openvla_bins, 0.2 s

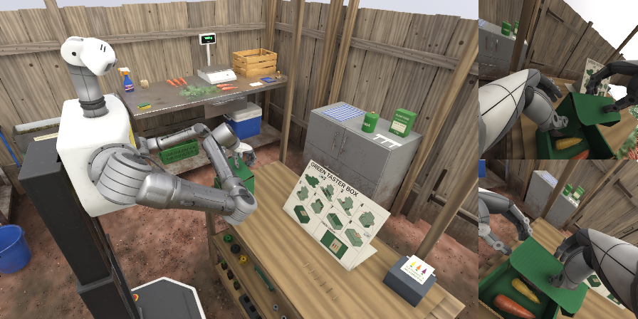R 15 24 1281, -2 83 56, 84 -29 46, 39, tips 14 24 134, 25 79 135, 6 80 135, -12 80 132. L -27 -3 1384, 33 85 -41, -92 21 -32, 43, tips 14 -22 134, 25 -81 136, 7 -81 136, -12 -80 131. Base. Camera 1822, 0 -82 -57

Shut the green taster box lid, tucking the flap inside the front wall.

128 128 128 128 128 128 93 128 128 128 128 128 128 128 128 128 128 128 128 125 119 141 128 128 128 108 128 129 128 128 128 128 128 128 128 128 128 128 128 128 128
